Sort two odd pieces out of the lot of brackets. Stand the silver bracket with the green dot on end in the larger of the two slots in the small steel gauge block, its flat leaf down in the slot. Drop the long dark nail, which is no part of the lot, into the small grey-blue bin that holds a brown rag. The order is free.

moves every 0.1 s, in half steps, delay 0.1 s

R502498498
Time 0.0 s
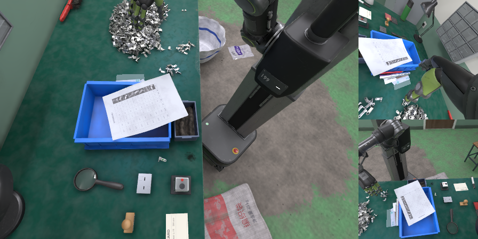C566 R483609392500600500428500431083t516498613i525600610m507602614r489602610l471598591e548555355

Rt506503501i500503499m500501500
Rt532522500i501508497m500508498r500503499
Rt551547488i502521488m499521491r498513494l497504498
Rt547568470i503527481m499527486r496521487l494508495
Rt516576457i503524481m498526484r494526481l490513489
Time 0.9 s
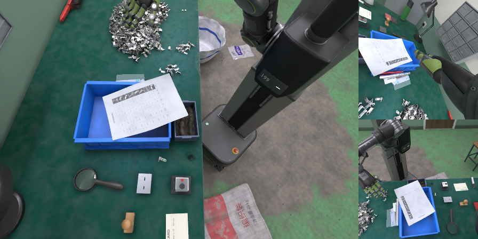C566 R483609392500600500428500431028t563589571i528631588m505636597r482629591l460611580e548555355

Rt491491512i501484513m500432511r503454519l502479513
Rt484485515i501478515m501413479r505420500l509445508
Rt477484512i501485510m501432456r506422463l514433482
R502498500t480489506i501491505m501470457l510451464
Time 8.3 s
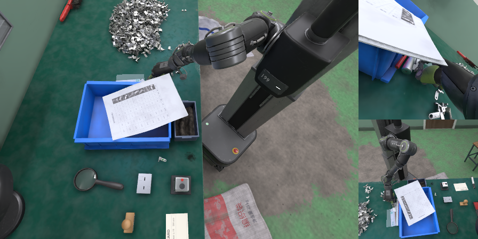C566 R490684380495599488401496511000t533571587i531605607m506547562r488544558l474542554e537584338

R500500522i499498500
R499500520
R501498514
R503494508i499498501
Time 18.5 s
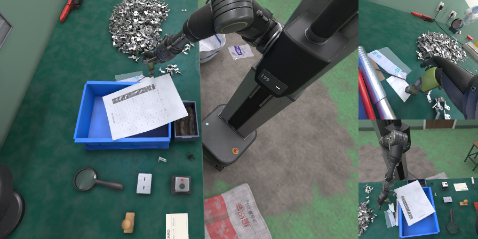C566 R477674392485597483453509588049t521509615i519601609m507549569r488545562l474543557e537567352

hold
R498502496500498500500t499504499i499496501
R493506490500496500500t499509498i499493501
R489512487500494500500t500512493i500489493
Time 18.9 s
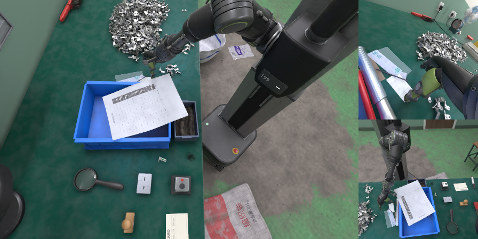C566 R477674392485597482452509588058t517499613i517598610m506550571r488547564l474544558e537567352

R487514485500494500500t502513488i502488487
R489514485500492500500t502512486i502491486
R489514487500492500500t502510489i502494491
R491516487500492500500t500510494i501491497
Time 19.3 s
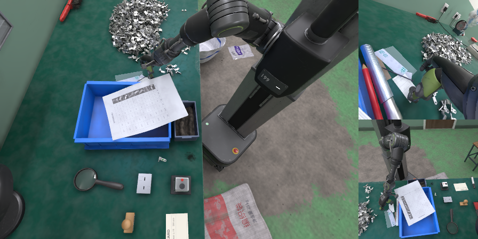C566 R474677389487597482448509585034t518515603i519582600m506550571r488547564l474544558e535570351

R491518489t500510498i501490500
R495516492t500512499i502488499
R498510498i500495500
R502504500i501495499
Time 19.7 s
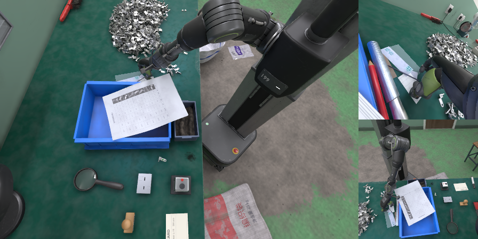C566 R472681387488597481445509583020t518525598i520574598m506550571r488547564l474544558e533573350

Rt500504500
R502498500502498500500t500498499i501494498m500500499r500500499
Rt500496500i500498500m500501500r500499500
Rt500501500m500501500
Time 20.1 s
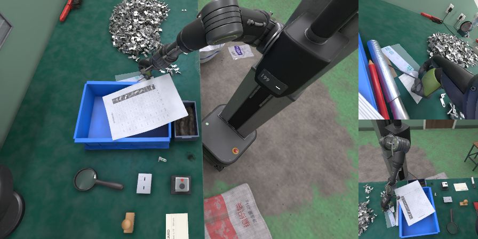C566 R472682387488597481445509583009t519533597i521567597m506550571r488547564l474544558e533574349

R504502500t501506497i501495498m500500499r500500499
R504508498t500501500i500501500m500499500r501500500
R504514498t500501500i500499500
R502512498t499500501i499503501m500500501r500500501
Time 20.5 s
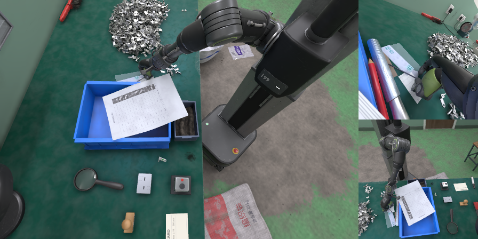C566 R472683387488598482445509583005t519535596i522563596m506550570r488546563l474544558e533575348

R502510498
hold
R502502500
hold
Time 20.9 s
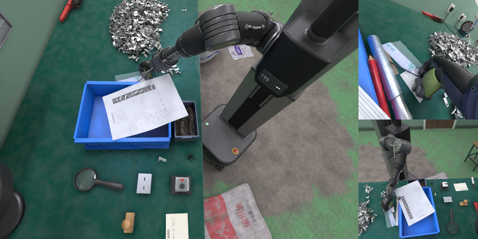C566 R472685387488598482445509583007t518535597i521566597m506550571r488546564l474544558e532578347

Rt500504501i500496500
hold
Rt500504500i500496499
Rt500504500i501495499
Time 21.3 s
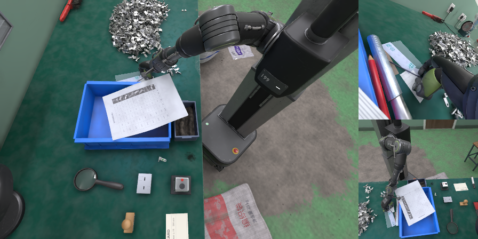C566 R472685387488598482445509583003t518537597i521563597m506550571r488546564l474544558e532578347

Rt500504500i501495499
hold
Rt500504500i500496499
Rt500505499i500495498
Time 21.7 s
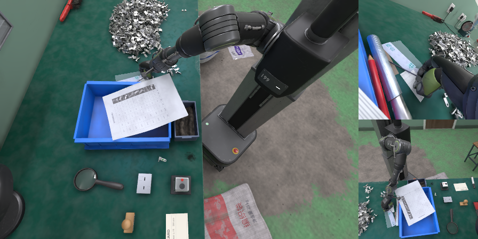C566 R472685387488598482445509583000t518541598i522558596m506550571r488546564l474544558e532578347

Rt500502499i500498499
Rt501505497i501496498m500500498r500500498l500500499
Rt501505497m500499497l501500498
Rt501506496i501495497r500500497
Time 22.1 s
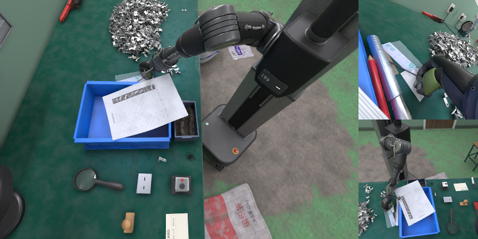C566 R472685387488598482445509583000t518543598i522556595m506550571r488546564l474544558e532578347

Rt501505498i500497498m500500497l501500498
Rm500500497r500500498
Rr500500498
R504498502l500501499
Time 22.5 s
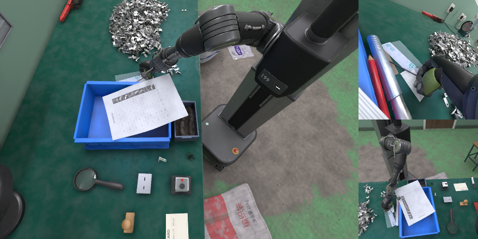C566 R472685387488598482445509583000t518544597i522556595m507550567r488546561l475544555e532578347

R506498506r500501498
R511498509
R513498511i501496498
R513498511t501505497
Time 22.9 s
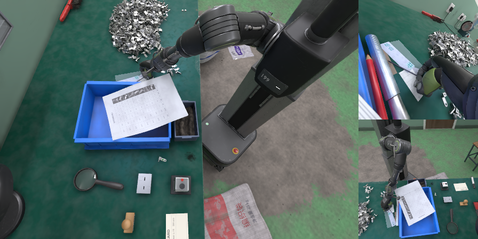C566 R473685388488598482445509583000t518544597i522557595m507549566r488547559l475545554e532578347

R509498507i501495497m500500498r500500499l500500499
Rt501506496r500500498l500500498
Rm500500497
R502500500r500500498l500500498
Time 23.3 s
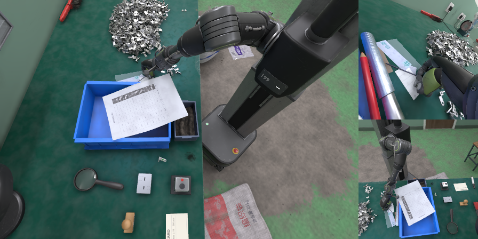C566 R475685389488598482445509583000t518544597i522557596m507549564r488547557l474545553e533578347

Rr500501498
Rm500501498
R502498502t501505497l500501499e502506494
R504498506t501503498i501497498m500501499l500501500e502508494
R509498511500498500500m500500501r500500501e500506496
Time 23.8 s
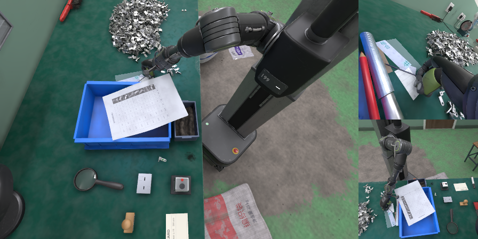C566 R475685390488598482445509583000t518544597i522557596m507550561r488548555l474545551e533578346

R511498515500496502500m500500502r500499501l500500501e498506498
R511498517500494502500r500499502e498508498
R509498517500494500500e496508500
R509500517
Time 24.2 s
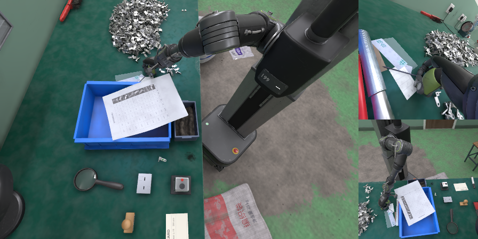C566 R476685393488598482442508581000t518544597i523556595m507550563r488547557l474545552e533580346

R511500517500496500500t501504498
R511498515500496500500t501503498
R509498511500496500500t501504498i500496498r500500499
R504500506t501503498i500497498
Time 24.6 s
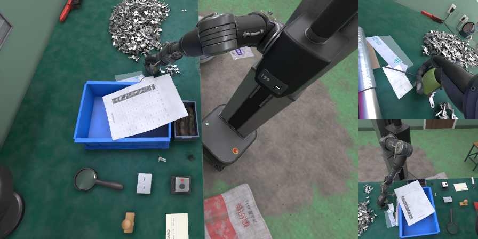C566 R478685396489598481440508580000t518544597i523556595m507550563r488547557l474545552e532581345

Rl500500501
Rt500502499i500498499m500500501r500500501
Rt500498499i499503500m500499503r500499502l501499503
Rt500493500i499508501m500501504r500499506l500500503
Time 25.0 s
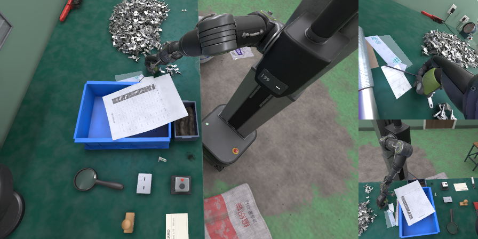C566 R478685397489598481439509579000t518544597i522556595m507550564r488547557l474545553e532581346

R502498500t500491501i498510502m500500506r500500504l500499504
Rt500492501i498509502r500500503l500499503
Rr500500503l500499503
Rt500498500i500501500m500500502
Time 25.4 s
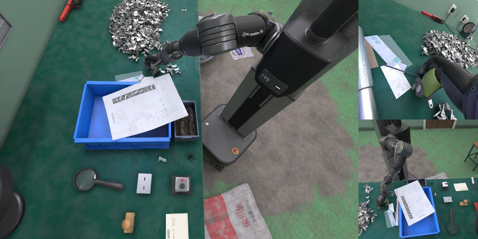C566 R479685397489598481439509579006t518536597i521566597m507550569r488546562l474544557e532581346

hold
hold
hold
R496498494500490500500
R491496487500482500500
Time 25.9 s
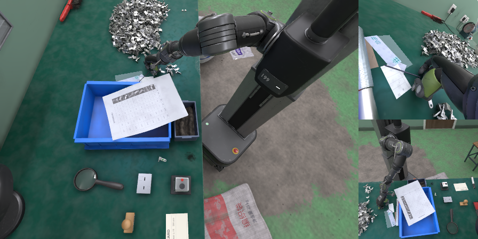C566 R478685397489598481439509579008t518534597i521566597m507550571r488546564l474544558e532581346

R489494485500478500500
R489496485500478500500
R493502490498486502500
R500508496
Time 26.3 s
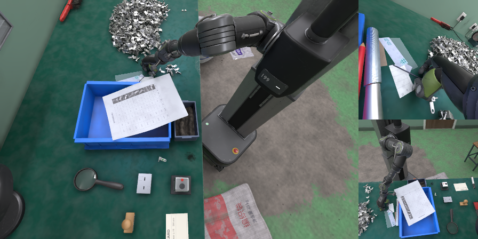C566 R476685394492598479428509568008t518534597i521566597m507550571r488546564l474544558e532582346

R502510500500500500500
R502508500
R502508498
R502508498i500500501
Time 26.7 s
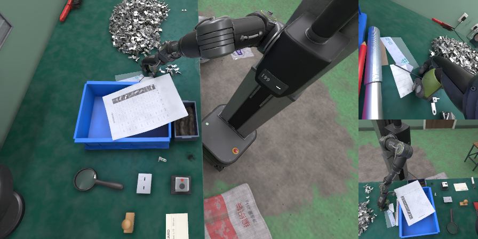C566 R476686394492597479427508568007t518534597i521566596m507550571r488546564l474544558e531584345

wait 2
Rt500504500i500496500
R502510498
hold
Rt500502501i501496500
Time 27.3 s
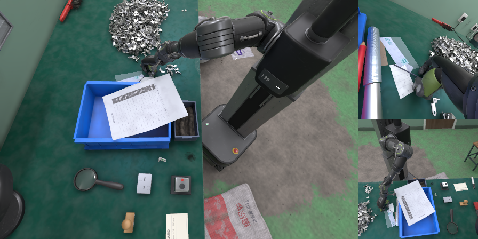C566 R475686394491597479427508568004t519536596i521564596m507550571r488546564l474544558e531584345

hold
R506510496t500498501i501496500
Rt499496501i500496499
R504512496i500496499
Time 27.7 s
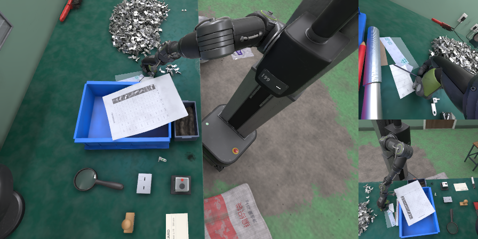C566 R475686394491597479427508568001t519538596i522561596m507550571r488546564l474544558e531584345

Ri500496499
R506510496
Rt500500501i500499500
Rt501503500i501498499m500500498r500500498l500500499
Rt501506498i501496498m500499497l500500498
R506512496t501506498i501495498r500500497l501500498
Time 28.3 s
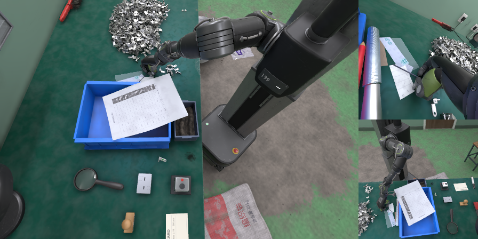C566 R475686394491597479427508568001t519537596i522559595m507550571r488546564l474544558e531584345

Rm500500497l501500498
Rt500504499i500496499m500500497r500500498l501500498
Rr500500498
Rm500500497r500500498l500500498
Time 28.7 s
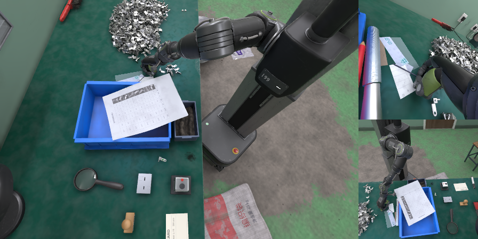C566 R475686394491597479427508568000t519541595i523557594m507550567r488546561l475544556e531585345

Rt501505498i501495498r500500498l500500498
R500500498500500500500m500500498r500500498
R502498498m500500498r500500498l500500498
R506494496500500498500
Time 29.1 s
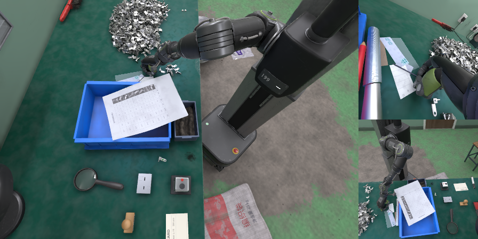C566 R475686394491597479427508568000t519541595i523557595m507550564r488546558l475544553e531585345

R506488496i501494497m500500498r500500498
R504482498t500504499i501495497r500501498l500501499
R502476502t500502500i500498499m500501499
R502470502t500503500i500497499
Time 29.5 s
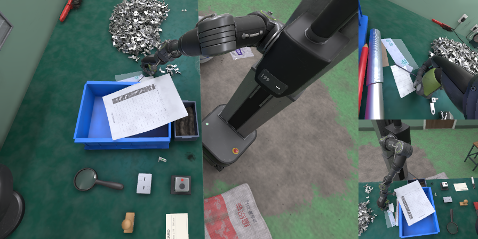C566 R476684393492597479427508568000t519542595i523555594m507550562r488547556l475544552e532582345

R502466500t500504499i500496498r500501499
R502476500t501505498l500501500
Rt501506497i501495497
hold
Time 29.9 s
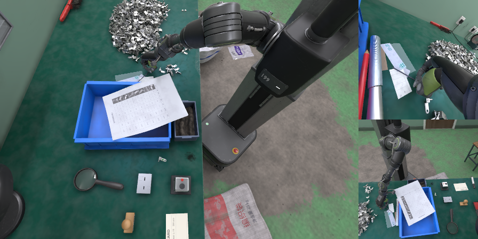C566 R476678394492597479427508568000t519543596i522555595m507551561r488548555l474545551e533576347

hold
R502502500506502498500t501504498i501497497m500499501r500500501
R502508500514504493500t500498500i500503500m500499504r500498503l501499502
R502514498519506491500t500493501i499509501m500499508r500498505l500499504
